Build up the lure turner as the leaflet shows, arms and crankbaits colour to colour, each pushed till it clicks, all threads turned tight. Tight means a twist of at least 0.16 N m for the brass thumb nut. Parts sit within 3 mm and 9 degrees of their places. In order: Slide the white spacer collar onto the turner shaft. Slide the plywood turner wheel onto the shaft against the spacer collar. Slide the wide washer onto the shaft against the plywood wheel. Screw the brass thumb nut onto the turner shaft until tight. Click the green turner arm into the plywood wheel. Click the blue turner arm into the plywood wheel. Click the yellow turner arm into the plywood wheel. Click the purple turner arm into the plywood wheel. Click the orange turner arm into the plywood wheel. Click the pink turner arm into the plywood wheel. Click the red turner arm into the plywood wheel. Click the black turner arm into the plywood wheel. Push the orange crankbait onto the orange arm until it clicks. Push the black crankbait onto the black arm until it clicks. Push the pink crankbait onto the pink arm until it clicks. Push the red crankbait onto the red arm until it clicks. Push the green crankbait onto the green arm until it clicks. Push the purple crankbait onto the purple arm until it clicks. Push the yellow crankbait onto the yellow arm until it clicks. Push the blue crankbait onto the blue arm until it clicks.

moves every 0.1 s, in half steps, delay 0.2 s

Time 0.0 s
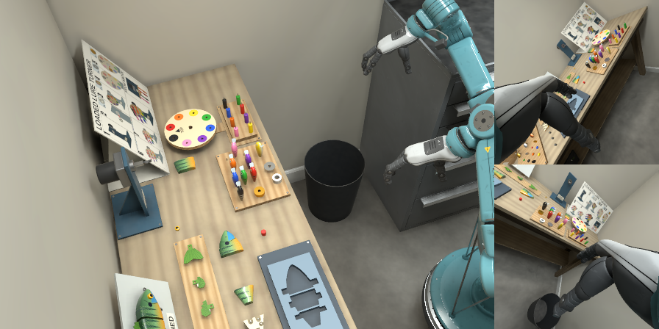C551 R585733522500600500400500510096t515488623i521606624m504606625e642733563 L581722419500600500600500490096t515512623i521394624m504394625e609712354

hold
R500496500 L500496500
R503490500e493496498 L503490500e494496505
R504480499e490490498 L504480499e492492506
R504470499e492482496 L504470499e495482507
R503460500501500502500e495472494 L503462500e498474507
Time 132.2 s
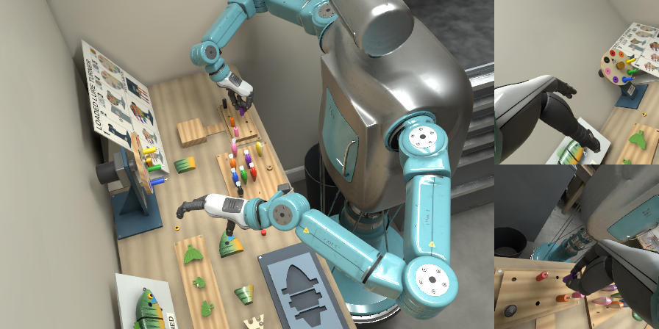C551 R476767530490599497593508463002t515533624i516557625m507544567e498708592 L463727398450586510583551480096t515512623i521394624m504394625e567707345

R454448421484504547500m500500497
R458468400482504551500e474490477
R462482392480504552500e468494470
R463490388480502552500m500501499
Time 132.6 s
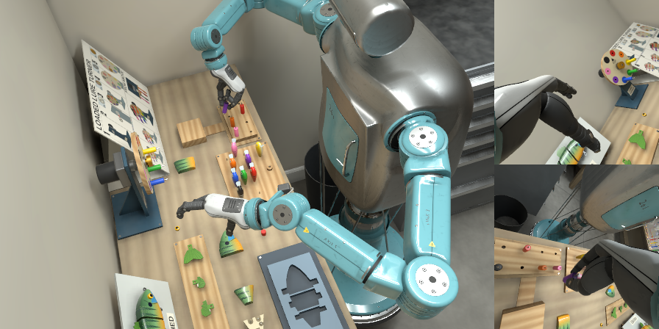C551 R466755514459590488585533459002t515533624i516557625m507544564e495704590 L463727398450586510583551480096t515512623i521394624m504394625e567707345

R464494385479502550500
R464496382479502550500
R464498382479502550500
R464498382480502552500
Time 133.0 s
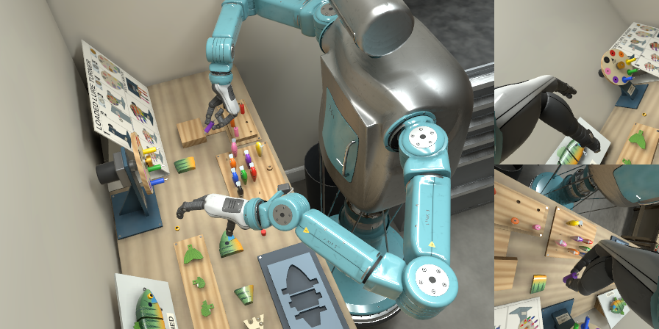C551 R456752491429567478568555451002t515533624i516557625m507545563e485706580 L463727398450586510583551480096t515512623i521394624m504394625e567707345

R464500385479502550500
R463500391479500548500
R464500398482500545500
R463502409484502541500
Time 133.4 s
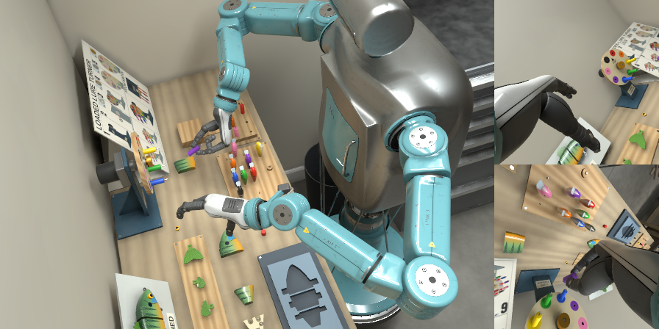C551 R448750467411535471545568442002t515533624i516557625m507545563e477715563 L463727398450586510583551480096t515512623i521394624m504394625e567707345

R461504421486502537500
R460506437490500529500
R461508455492500522500
R465508472496500514500t503514496
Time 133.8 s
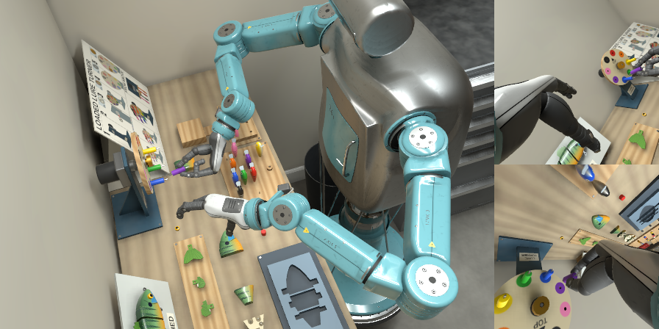C551 R440749450405508470527571435002t515533624i516557625m507545563e475723549 L463727398450586510583551480096t515512623i521394624m504394625e567707345

R470508485496500508500
R479504494
R490504498
R496502498501500502500
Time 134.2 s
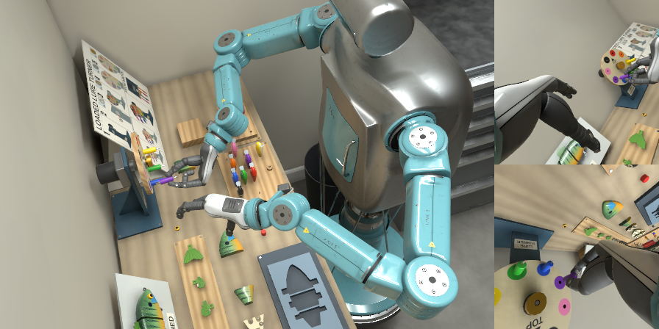C551 R433749445405500470522570432002t516534624i516557625m507545563e475726545 L463727398450586510583551480096t515512623i521394624m504394625e567707345

hold
hold
hold
R496500495498504504500
R491500492498506507500
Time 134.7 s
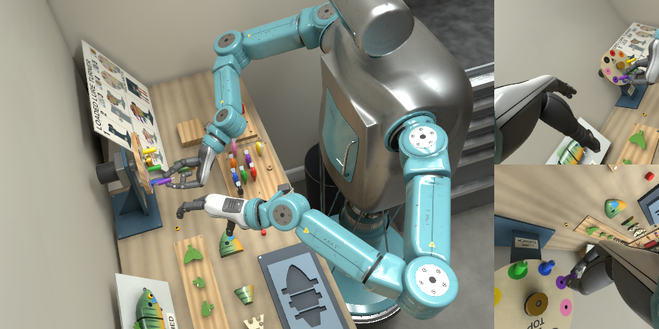C551 R433750445405500470521571433002t516534624i516557625m507545563e475726545 L463727398450586510583551480096t515512623i521394624m504394625e567707345

R491502492498506504500
R492500496
hold
hold
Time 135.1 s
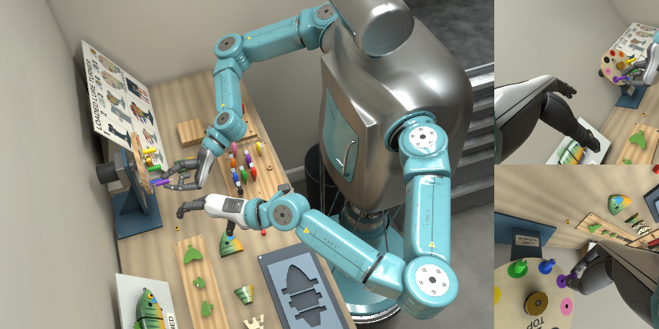C551 R431750444404497473517571431002t516534624i516557625m507545563e476727542 L463727398450586510583551480096t515512623i521394624m504394625e567707345

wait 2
R502500499
R500500497
R497500497
R493500498
R490500498
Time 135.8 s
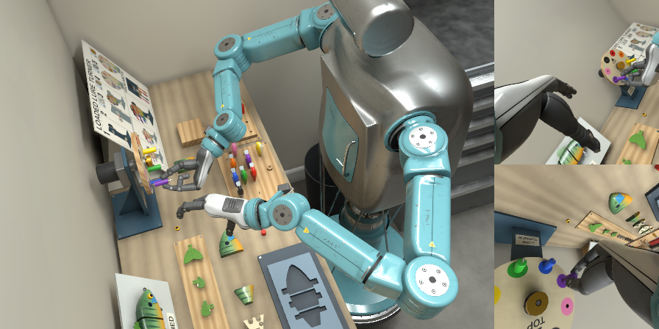C551 R431750444404497473517571431002t516534624i516557625m507545563e476727542 L463727398450586510583551480096t515512623i521394624m504394625e567707345

R489500496
R489500496
R490500498
hold
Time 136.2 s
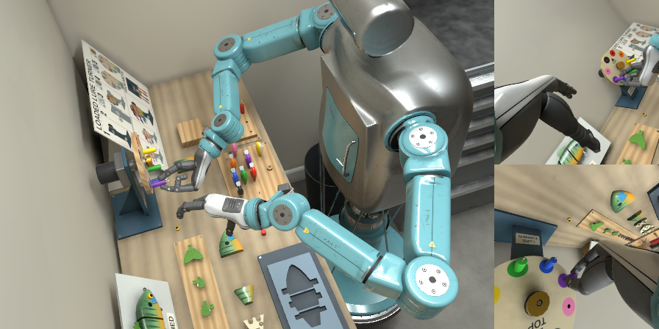C551 R429750443404497473517571431002t516534624i516557625m507545563e475727541 L463727398450586510583551480096t515512623i521394624m504394625e567707345

hold
hold
R494500499t503517494i502485494
R489500499t504525490i504477490
R483500498t504526489i504476489
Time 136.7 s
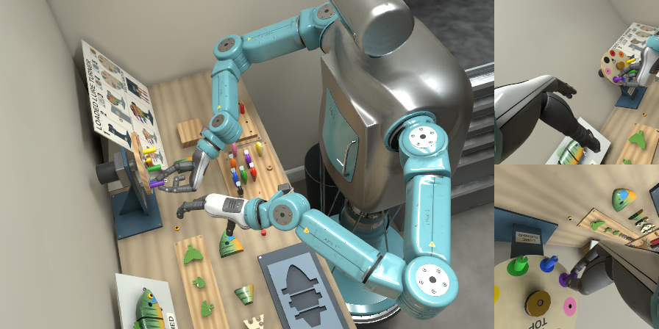C551 R428750443404497473517571431002t516534624i516557625m507545563e475727541 L463727398450586510583551480096t515512623i521394624m504394625e567707345

R477500498t504526489i505475489
R473500499
R473500499
R473500499t502525489i505474487
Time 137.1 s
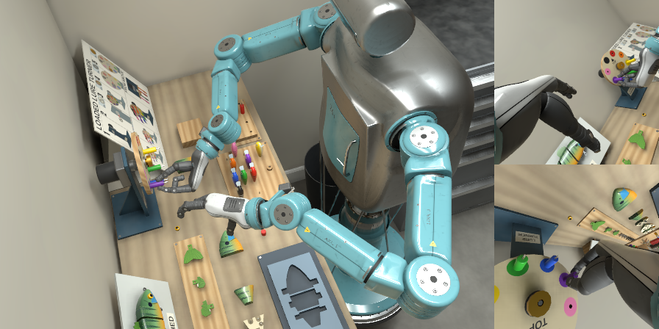C551 R427750442404497473517570431001t516535623i516557625m507545563e475726541 L464727398449586510583552480096t515512623i521394624m504394625e567707345

hold
hold
hold
hold
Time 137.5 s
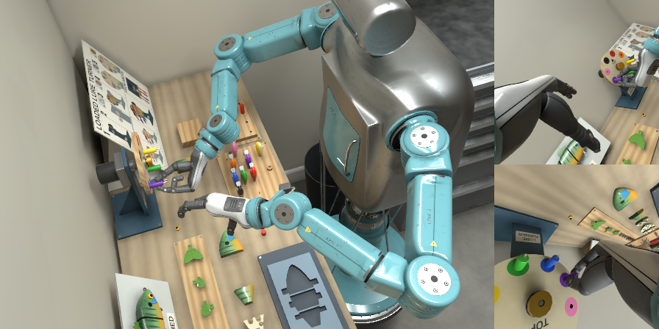C551 R427750442404497473518570431001t516534623i516556625m507545563e475726541 L464727398449586510583552480096t515512623i521394624m504394625e567707345

hold
hold
hold
hold
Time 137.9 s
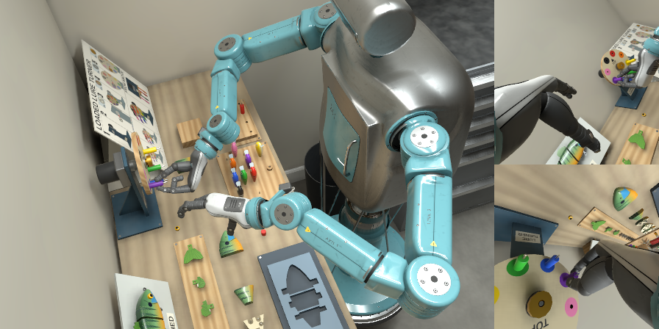C551 R427750442404497473518570431001t516534623i517556625m507545563e475726540 L464727398449586510583552480096t515512623i521394624m504394625e567707345

hold
hold
hold
hold
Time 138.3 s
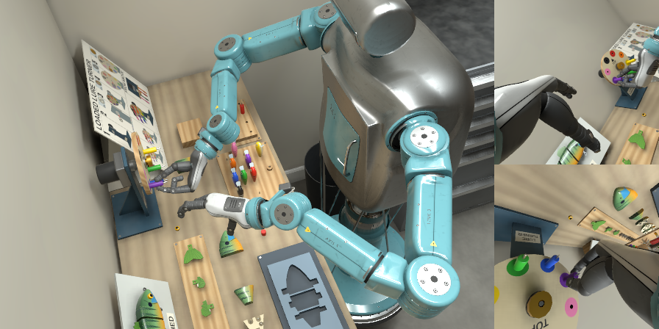C551 R427750442404497473518570431001t515534623i517556625m507545563e475726540 L464727398449586510583552480096t515512623i521394624m504394625e567707345

R491498502t502516495i503484494
R505498503t500503499i500497499
R508500504t500499500i499500500
R508500504t500499500i499501500
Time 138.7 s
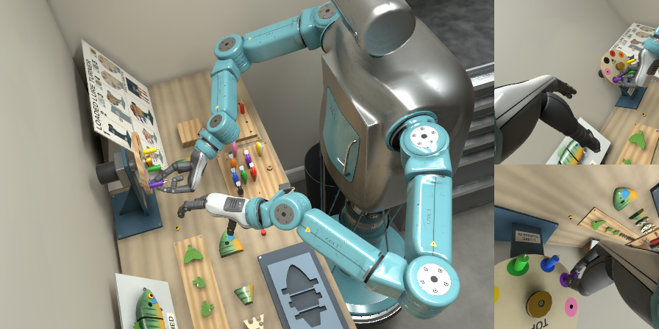C551 R428750442404497473517570431002t516534623i518556625m507545563e475727541 L463727398450586510583552480096t515512623i521394624m504394625e567707345

R511500504t500499500i500501500
R514500504t500498499i500502499
R523502507t500495500i499507500m500499503
R534500511t500494500i499508500m500500504e502498512
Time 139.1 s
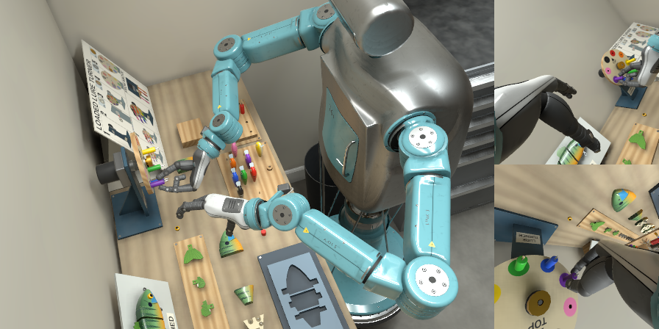C551 R429750443404497473517571431006t515531624i517559625m507545563e476727542 L463727398450586510583551480096t515512623i521394624m504394625e567707345

R547498513504500492500t500497501m500497506e498488510
R552496520508500478500m499499507e494478512
R549498538514498466500i499501500m499500504
R541498560516498456500m500501504
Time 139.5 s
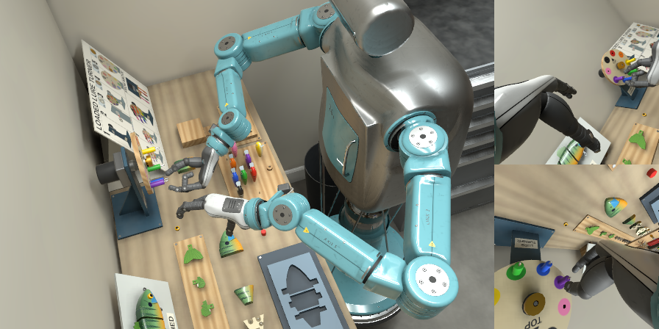C551 R437750446404501473520571432014t515526624i516566625m507543568e475725544 L463727398450586510583551480096t515512623i521394624m504394625e567707345

R535502585519498451500
R532504603521498447500
R529504613522498444500m500501502
R529506615520496442500
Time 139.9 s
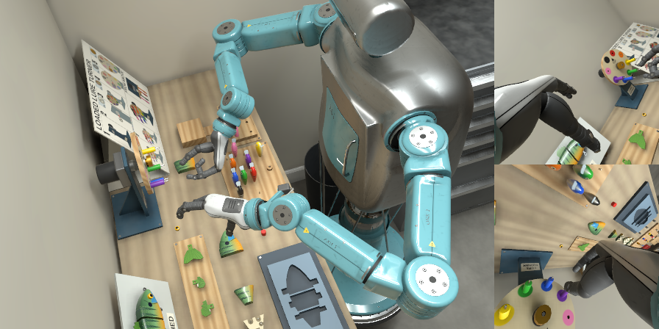C551 R446751460410534474543569442014t515526624i515567625m507543573e475716557 L463727398450586511583551480096t515512623i521394624m504394625e567707346

R528508617519496444500
R526508618519498444500
R524508619520498445500
R523510618519496444500
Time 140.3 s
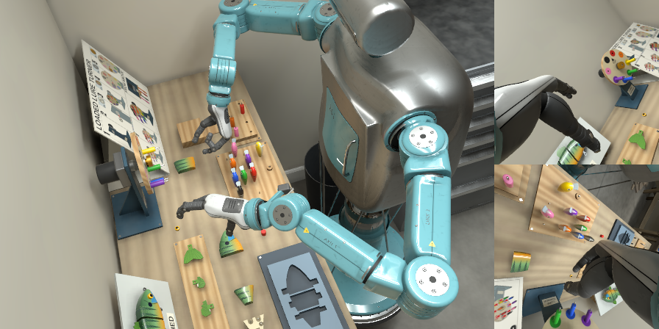C551 R453754484431569479569554452014t515526624i515567625m507544574e482709574 L463727398450586511583551480096t515512623i521394624m504394625e567707345

R525512616519496444500
R523514615519496444500
R527520609520496445500
R528530598518496449500
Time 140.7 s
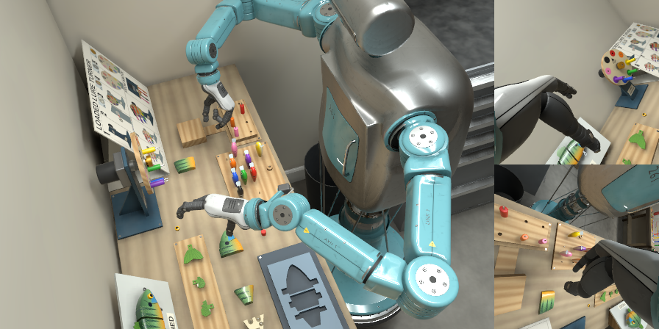C551 R460757508464593489587529460014t515526624i515567625m507544574e488708583 L463727398450586511583551480096t515512623i521394624m504394625e567707345

R531552570513498459500
R528570541509498472500
R519574518506498485500e499520496
R507568505
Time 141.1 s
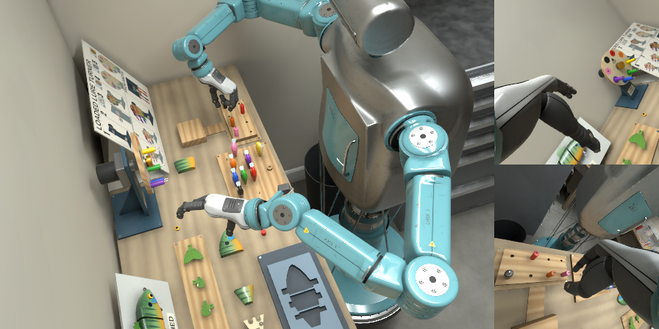C551 R468765526496600498593503464014t515526624i515567625m507544574e491711585 L463727398450586510583551480096t515512623i521394624m504394625e567707345

R500552500
R500538500
R500522500
R500512500
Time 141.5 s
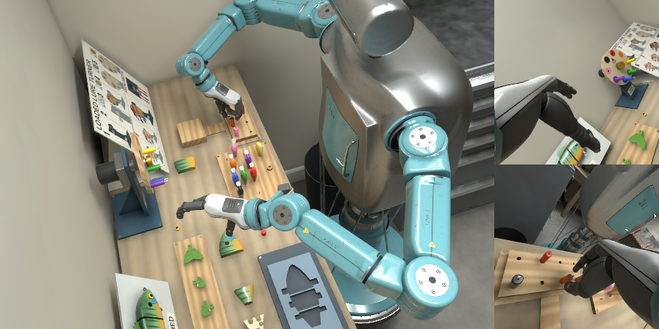C551 R469778528500600500594500465014t515526624i515567625m507544574e490715583 L463727398450586510583551480096t515512623i521394624m504394625e567707345

hold
hold
hold
Rt500505500i500496500
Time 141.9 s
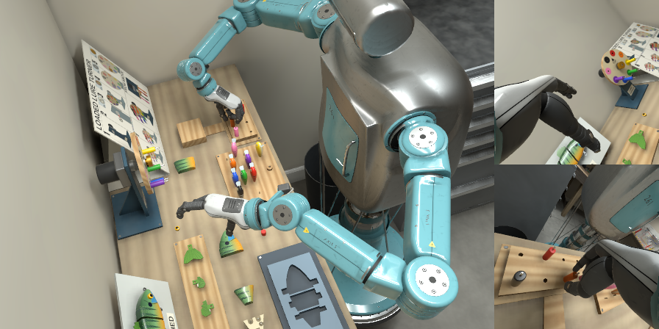C551 R469781528500600500594500465014t515526624i515567625m507544574e490715583 L463727398450586510583551480096t515512623i521394624m504394625e567707345

hold
Ri500496500
Rt500504500i500496500
Rt500504500i501496500
Rt500504500i501496500
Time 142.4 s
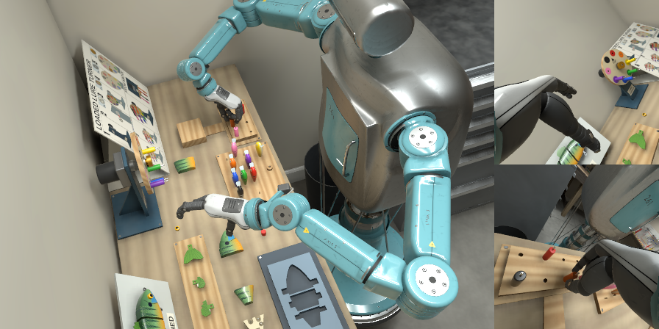C551 R469781528500600500594500465007t515531624i515563625m507544574e490715583 L463727398450586510583551480096t515512623i521394624m504394625e567707345

Rt500504500i501496500
Rt500502499i500498499
Rt501507497i501493497m500500498
Rt501512496i501488496m500500497
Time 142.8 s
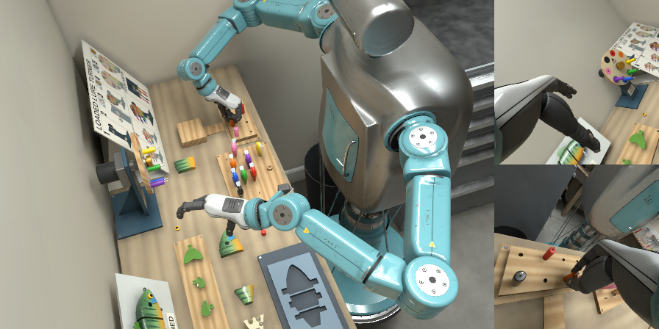C551 R469780528500600500594500465003t515534625i516560626m507544574e490715583 L463727398450586510583551480096t515512623i521394624m504394625e567707345

R500492500t501513496i502488496m500500497
R500476500i502488496m500500497
R499458498498502507500t501513496i502488496m500500497
R493444498494502518500m500500497
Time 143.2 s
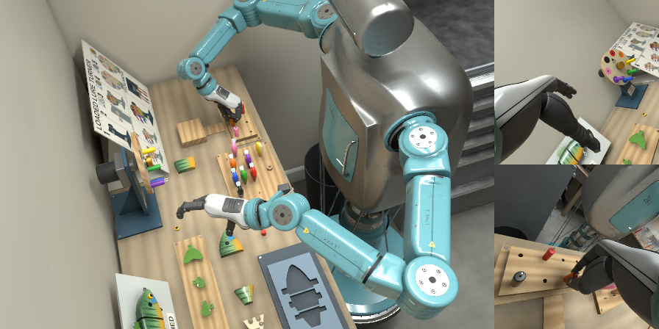C551 R469778528500600500594500465001t515535624i516559625m507544571e490715584 L463727398450586510583551480096t515512623i521394624m504394625e567707345

R488436494490502532500t502513496m500500497
R484430490487504541500
R478434476484504547500m500500497
R469442458482504551500
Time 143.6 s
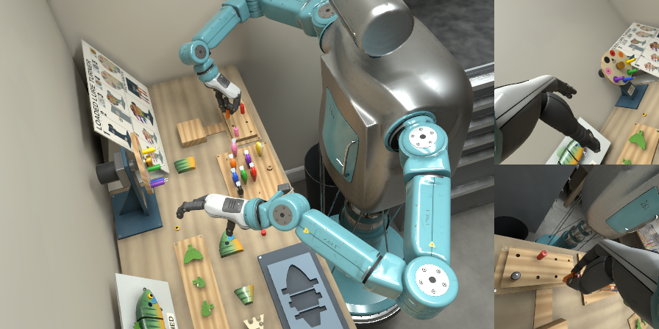C551 R466765526479598494591517462001t515536624i516559625m507544568e495709590 L463727398450586510583551480096t515512623i521394624m504394625e567707345

R461452442482504554500i502487495m500500497
R456458430482504554500e495488497
R454464421480504552500m500501497
R452468418479502553500
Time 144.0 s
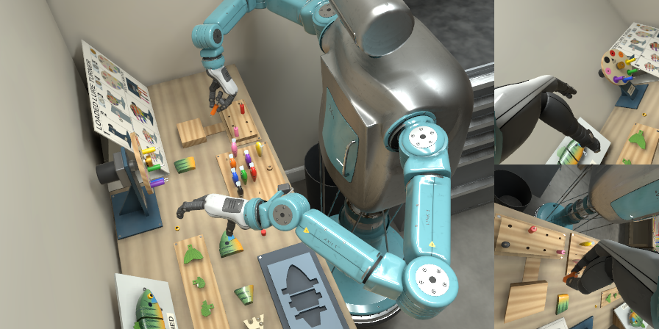C551 R457754515445582484578544456001t515535624i516559625m507544564e497706592 L463727398450586510583551480096t515512623i521394624m504394625e567707345

R450470419480502555500
R450470419480502555500
R452470418479502553500
R454474421479502550500
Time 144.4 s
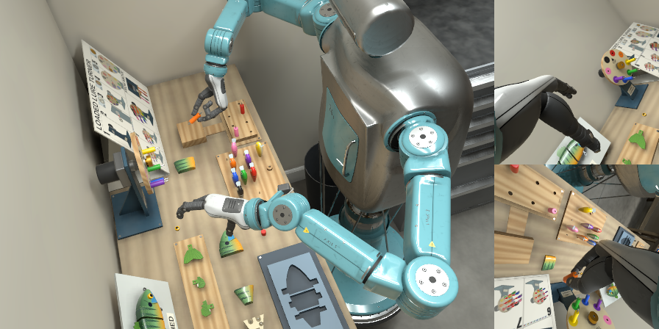C551 R446746498418552475556564447002t515535624i516559625m507545562e492707587 L463727398450586510583551480096t515512623i521394624m504394625e567707345

R454476427481502546500
R453480435484502541500
R450486445486500534500
R449492456490500529500
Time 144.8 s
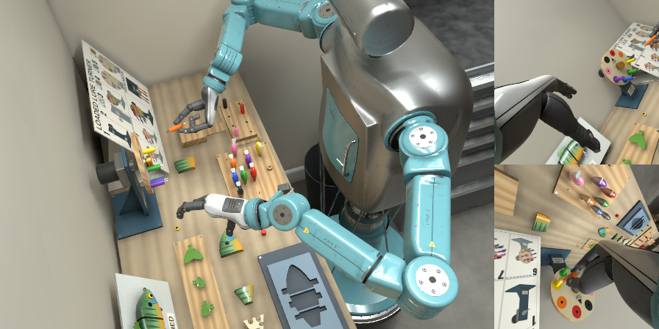C551 R436739482406518472533570437002t515535624i516559625m507545562e486714578 L463727398450586510583551480096t515512623i521394624m504394625e567707345

R454496468492502522500
R461500480496502514500
R473502489498500507500
R483502495
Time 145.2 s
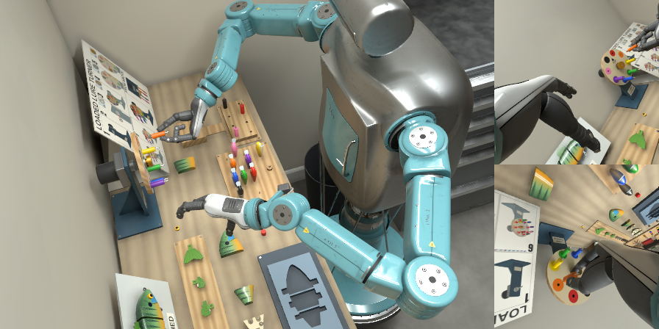C551 R426737475404501472521571433002t515535624i516559625m507545562e483719572 L463727398450586510583551480096t515512623i521394624m504394625e567707345

hold
hold
hold
R497500500500498500500
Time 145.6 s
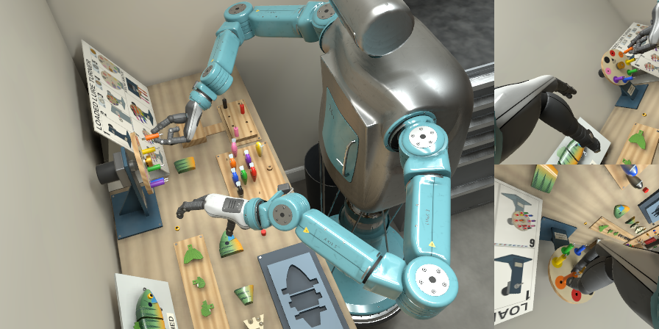C551 R424737474404500471520571432002t515535624i516559625m507545562e482719571 L463727398450586510583551480096t515512623i521394624m504394625e567707345

R493500501500496500500
R488498502500496500500
R489500499
R490500498
R492500496
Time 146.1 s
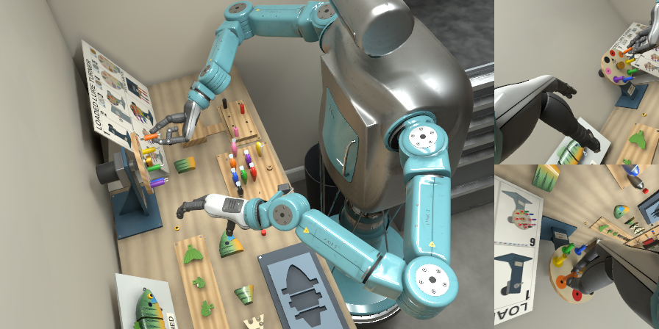C551 R423737474405500469522571433002t515535624i516559625m507545562e482718571 L463727398450586510583551480096t515512623i521394624m504394625e567707345

R492500496
R492500496
R490500498
R490500498
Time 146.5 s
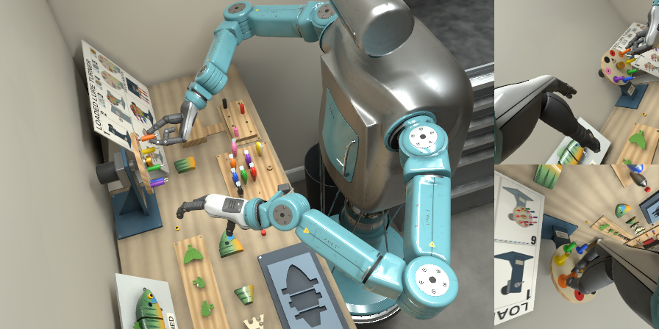C551 R421737473405500469522571433002t515535624i516559625m507545562e482718570 L463727398450586510583551480096t515512623i521394624m504394625e567707345

R493500498
hold
hold
R494500499t503516494i503485494m500500501
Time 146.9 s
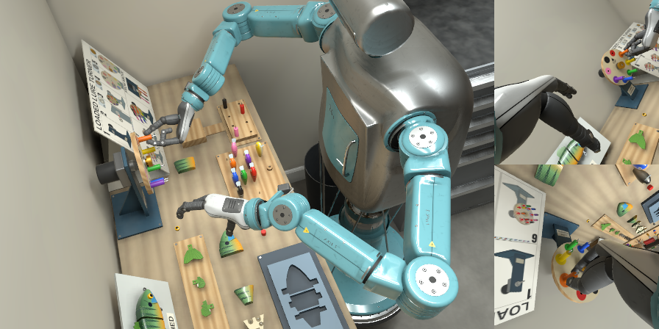C551 R419737473405500469522571433002t515535624i516559625m507545562e481718570 L463727398450586510583551480096t515512623i521394624m504394625e567707345

R489500499t503524490i504477490
R483500498t504526489i505476489
R479502499i504475488
R475502497
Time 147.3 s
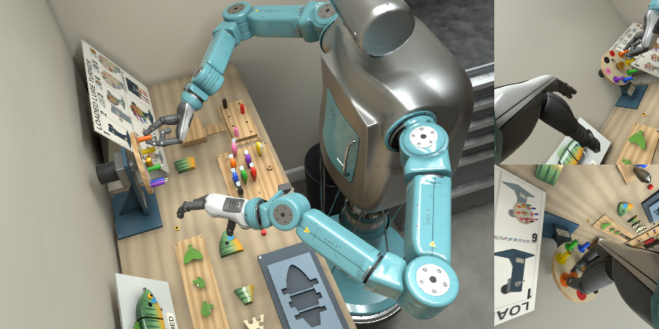C551 R419737473405500469522571433001t515536623i517558625m507545563e481718569 L464727398449586510583552480096t515512623i521394624m504394625e567707345

R472500497
hold
hold
hold
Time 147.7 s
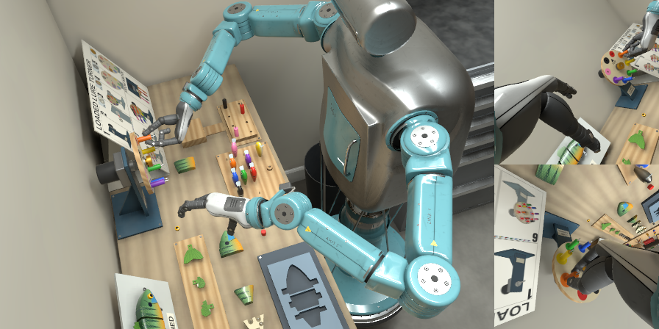C551 R418737473405500468523571433001t514536624i516558624m507545563e481717569 L464727398449586510583552480096t515512623i521394624m504394625e567707346

hold
hold
hold
hold
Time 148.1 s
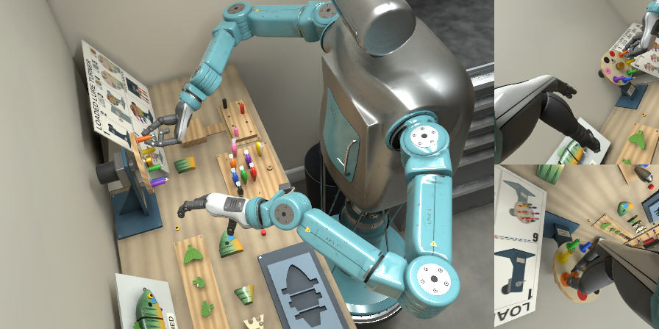C551 R418737473405501468523571433001t515536624i516558624m507545563e481717569 L464727398449586510583552480096t515512623i521394624m504394625e567707345

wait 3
R492500499t502517494i503484494
R507500502t501504499i501496499
R510500502t500499500i500501500
R510500502t500499500
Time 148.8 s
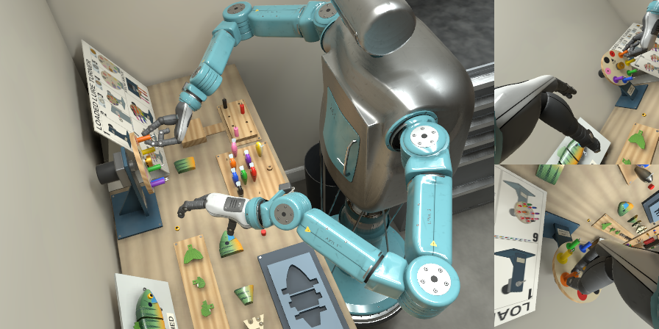C551 R418737473405500469522571433001t515536624i516558625m507545563e481718569 L464727398450586510583552480096t515512623i521394624m504394625e567707345

R510498502t500498500i499501500
R513500503t500498500i500501500
R522500508t500494500i500505500m500500502
R534500511i500506500m500497504
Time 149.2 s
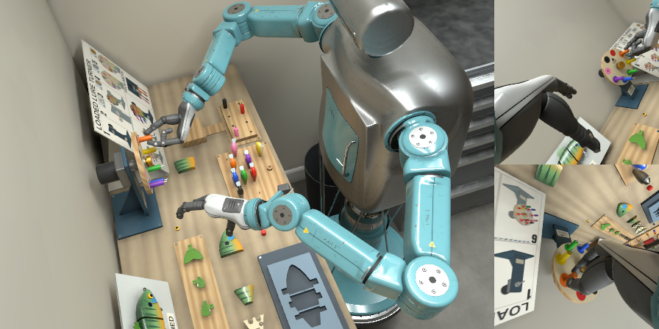C551 R420737473405500469522571433005t515533624i515561625m507545563e482718570 L463727398450586510583551480096t515512623i521394624m504394625e567707345

R547498513504500492500t501495500m500499504
R554498518508500478500m500497505
R553500524514500466500m499500506
R549508532517500458500m499500503e501452517
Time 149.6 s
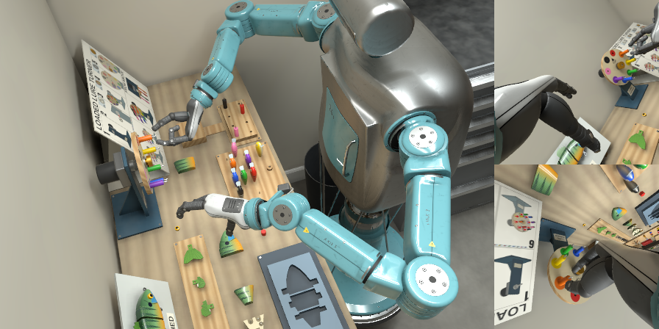C551 R428737476405505469525571434013t515527624i516567625m507544567e483716574 L463727398450586510583551480096t515512623i521394624m504394625e567707345

R550516542519498451500m500500502
R549522551520498448500m500500502
R548526553521498447500
R547526555522498444500
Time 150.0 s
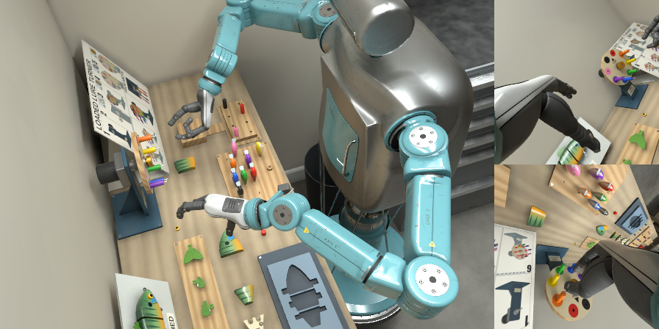C551 R439740483412537471547567443013t515527624i516567625m506543572e485708578 L463727398450586510583551480096t515512623i521394624m504394625e567707345

R545528556522498444500m500501501
R545528556520498445500m500501501
R545530556520498445500
R545530556520496445500
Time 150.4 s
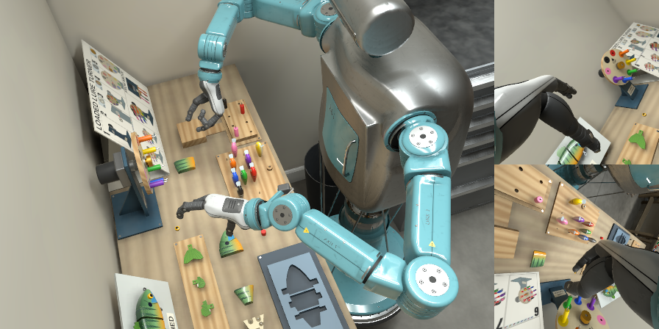C551 R450747495433571478571552453014t515527624i516567625m506543573e486705581 L463727398450586510583551480096t515512623i521394624m504394625e567707346

R544532554520496445500
R544534554520496445500
R544540552520496448500
R545546546518498452500e497516493
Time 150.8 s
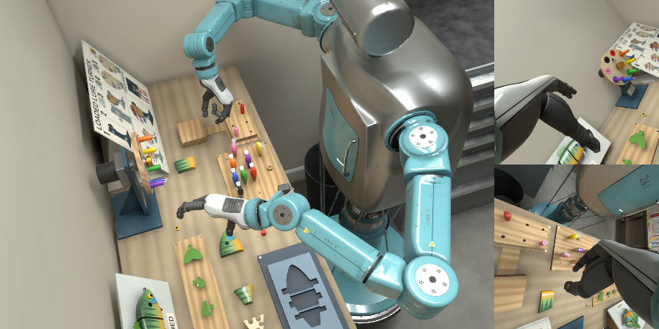C551 R461754507466593488588527460014t515527624i516567625m506543574e487707581 L463727398450586510583551480096t515512623i521394624m504394625e567707346

R540560534514498463500e498520494
R533574522510498474500e501526494
R520576509
R510566502502500496500
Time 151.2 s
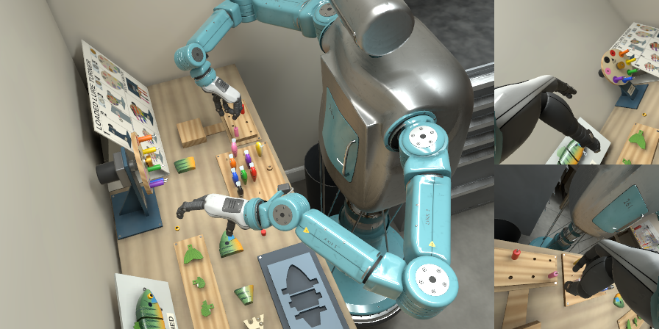C551 R471766516496600499593503464014t515527624i516567625m506543574e486711580 L463727398450586510583551480096t515512623i521394624m504394625e567707345

R503552500
R500538500
R497522500
R500510500
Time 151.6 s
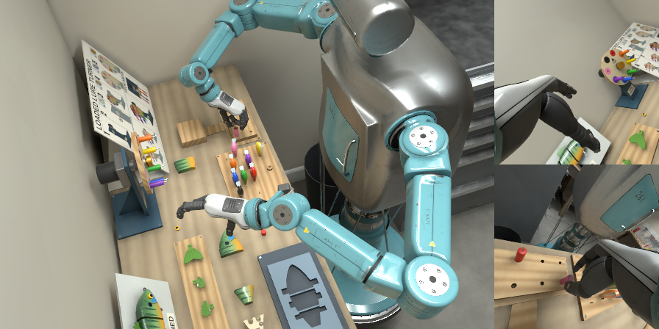C551 R473778517500600500593500464014t515527624i516567625m506544574e487716579 L463727398450586510583551480096t515512623i521394624m504394625e567706346

hold
R500500500
hold
hold
